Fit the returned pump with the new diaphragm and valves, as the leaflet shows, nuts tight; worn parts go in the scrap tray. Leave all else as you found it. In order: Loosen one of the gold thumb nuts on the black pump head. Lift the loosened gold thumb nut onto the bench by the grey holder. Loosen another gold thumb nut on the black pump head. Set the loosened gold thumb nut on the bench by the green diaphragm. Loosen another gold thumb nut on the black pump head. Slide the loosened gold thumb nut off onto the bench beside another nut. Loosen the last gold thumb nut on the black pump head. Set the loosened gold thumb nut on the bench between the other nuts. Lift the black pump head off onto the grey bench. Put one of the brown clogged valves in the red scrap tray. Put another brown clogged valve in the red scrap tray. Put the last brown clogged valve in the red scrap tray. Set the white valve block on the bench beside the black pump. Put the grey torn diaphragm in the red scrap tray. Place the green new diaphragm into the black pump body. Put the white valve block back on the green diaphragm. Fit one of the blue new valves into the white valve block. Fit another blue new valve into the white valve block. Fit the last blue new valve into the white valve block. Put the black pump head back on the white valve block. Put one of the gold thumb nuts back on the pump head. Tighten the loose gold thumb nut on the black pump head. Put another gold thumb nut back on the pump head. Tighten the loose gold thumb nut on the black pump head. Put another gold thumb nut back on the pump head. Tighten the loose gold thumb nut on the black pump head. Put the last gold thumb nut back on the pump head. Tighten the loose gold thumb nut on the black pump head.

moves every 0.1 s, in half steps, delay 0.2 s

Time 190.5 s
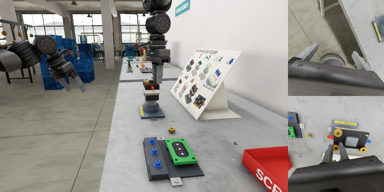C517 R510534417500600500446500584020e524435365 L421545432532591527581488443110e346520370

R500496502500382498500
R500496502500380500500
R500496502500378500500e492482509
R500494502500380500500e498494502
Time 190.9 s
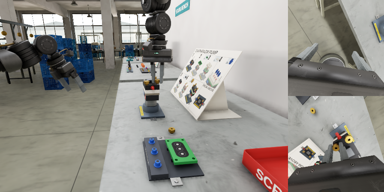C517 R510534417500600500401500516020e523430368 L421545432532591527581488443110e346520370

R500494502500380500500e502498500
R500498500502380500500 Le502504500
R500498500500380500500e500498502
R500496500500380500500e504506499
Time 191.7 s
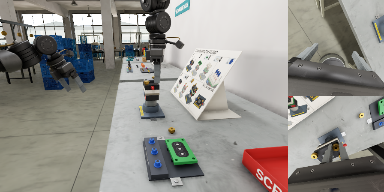C517 R510533417500600500492500400020e522427369 L421545432532591527581488443110e347521370

R500500500500500500500
hold
hold
R501478494500508500500
R505462487500520500500
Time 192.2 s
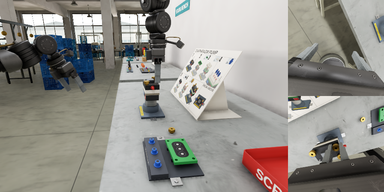C517 R510533417500600500498500400020e521426369 L421545432532591527581488443110e347521370

R516476470500548500500
R524508450500578500500
R533534435500600500500
R536546429500610500500
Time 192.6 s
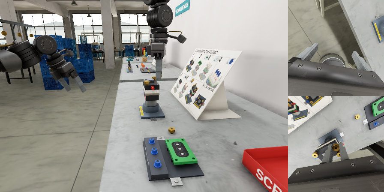C517 R512529413500600500475500403020e525423366 L420545432532591527581488443110e347521370

R536552427500612500500
R534554429500614500500
R534558429500614500500
R534560429500614500500
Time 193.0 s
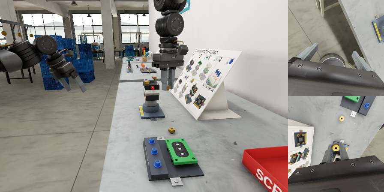C517 R520538399500600500414500448020e535432353 L421545432532591527581488443110e347521370

R534562427500614500500
R534562427500614498500
R534562427500614498500e515550432
R534562427500614500500e511548433
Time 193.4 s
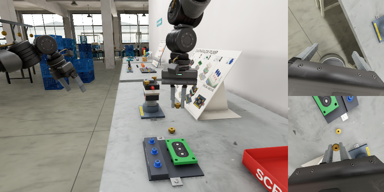C517 R527551384500600500403500526020e541444339 L421545432532591527581488443110e347521370

R534562429500614500500e507546432
R533560433500610500500e504544436
R527546444500588500500e501532449
R518532459500564500500
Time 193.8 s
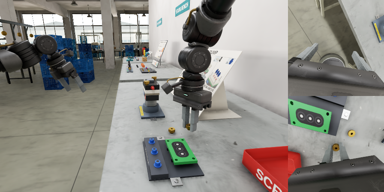C517 R534564370500600500452500588020e544455325 L421545432532591527581488443110e347521370

R510516481500534498500
R501508494500512500510
R500502500
R500500500500500500500
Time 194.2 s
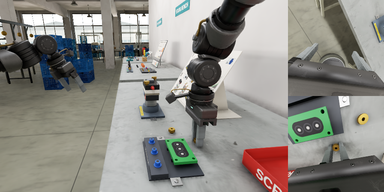C517 R537570363500600500489500599020e544460317 L421545432532591527581488443110e347521370

hold
R500500500
hold
hold
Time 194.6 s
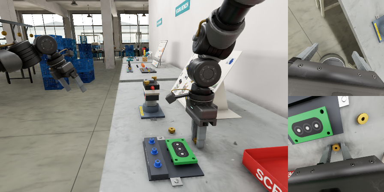C517 R537570363500600500490500599030e544460317 L421545432532591527581488443110e347521370

hold
R498474502500502500500
R494448509500512500497
R478434532500544500500
R459436557500576500500
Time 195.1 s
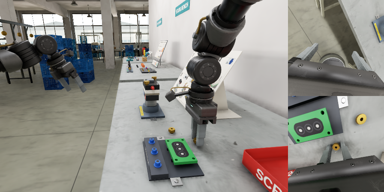C517 R537567363500600500491500600030e544459316 L421545432532591527581488443110e347521370

R445434577498600500500
R441432587498612500500e484492572
R438430590500618500500e481486580
R439430588500620502500e477472589
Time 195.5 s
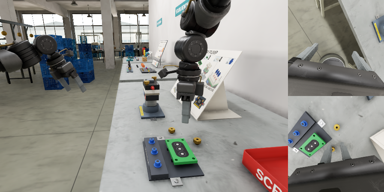C517 R528553375500600500545500589027e544456321 L421545432532591528581488443110e346521370

R437428588500620502500e475442601
R437430586500620500500e470418606
R439430588498620500500e459406608
R441430587500618502500e454428595
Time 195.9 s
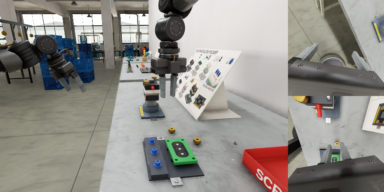C517 R516539393500600500596500527027e540450339 L421545432532591528581488443110e347521370

R444434581500612502500e453444579
R448446572500602500500e451462566
R464480552500574500500e458488551
R476518532500546500500
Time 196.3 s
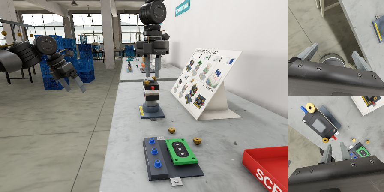C517 R504525410500600500586500448027e531435358 L420545432532591527581488443110e346521370

R489550514500522500500
R497558506
R502548500
R502530498502500500472
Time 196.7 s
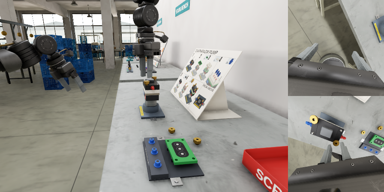C517 R499529416500600499567499426027e524436366 L421545432532591527581488443110e346520370

R500514498
hold
hold
hold
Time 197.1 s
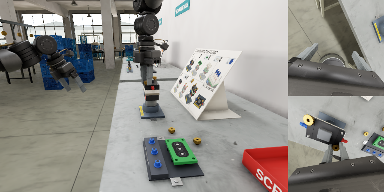C517 R499535416500600500567500426021e523441366 L421545432532591527581488443110e346520370

hold
R500500500500450500500
R500500500500400500500
R500500500500372500500
R500500500500372500500
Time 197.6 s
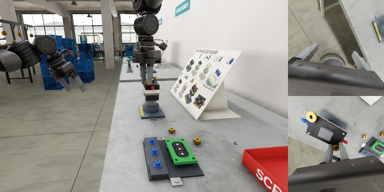C517 R499535416500600500581500442020e523440366 L421545432532591527581488443110e346520370

R500500500500372500500
R500500500500374500500e492466513
R500500500500374500500
R500500500500374500500
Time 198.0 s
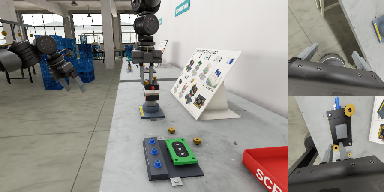C517 R499535416500600500596500528020e522436368 L421545432532591527581488443110e346520370

R500500500500372500500e487468516
R500500500500372500500e488474512
R500500500500372500500e493486507
R500500500500372500500e500498500 Le502504500
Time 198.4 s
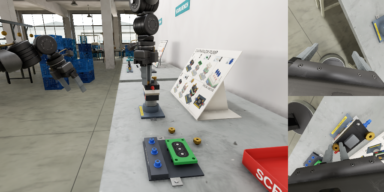C517 R499535416500600500539500592020e519429371 L421545432532591527581488443110e346521370

R500500500500374500500e502502498 Le502502500
R500500500500372500500e502500498 Le498498500
R500500500500372500500e500498500 Le500498500
R500500500500372500500e502500498 Le498500500
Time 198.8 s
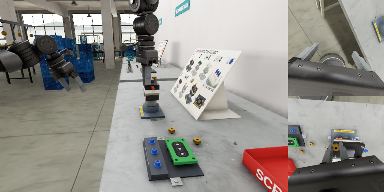C517 R499535416500600500452500588020e519427371 L421545432532591527581488443110e347521370

R500500500500372500500e502500498 Le500500500
R500500500500372500500e500498500 Le500500502
R500500500500372500500e498496502
R500500500500372500500e498496502
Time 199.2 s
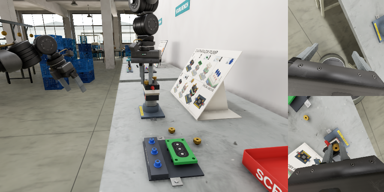C517 R499535416500600500401500517020e519427371 L421545432532591527581488443110e346521370

R500500500500372500500e500498500 Le498498500
R500500500500372500500e502502500
R500500500500372500500e502502500
R500500500500372500500e500496502
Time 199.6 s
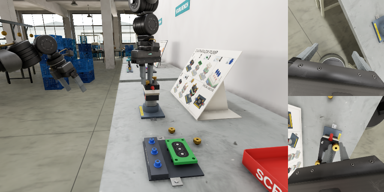C517 R499535416500600500425500434020e519427371 L421545432532591527581488443110e346521370

R500500500500372500500
R500500500500380500510
R500500500500424500506
R500498500500470500500
